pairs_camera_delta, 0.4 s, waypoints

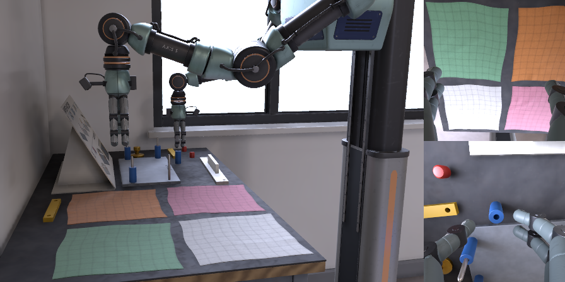R -130 3 1733, -1 98 19, 22 19 -96, 48, tips 0 -33 145, 12 32 146, -12 32 147. L -215 -17 1030, -1 98 19, -21 -19 96, 126, tips 0 75 145, 12 -74 147, -12 -74 147. Base. Camera 426, 1 -98 -19

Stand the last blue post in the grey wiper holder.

R: position x=+0 y=+22 z=+4 grip=-9 thumb thumb_x=+0 thumb_y=+5 thumb_z=+0 index index_x=+0 index_y=-4 index_z=+0 middle middle_x=+0 middle_y=-4 middle_z=+0 | L: position x=+0 y=+0 z=+0 | base forward=+0 left=+0 turn_left=+0.0
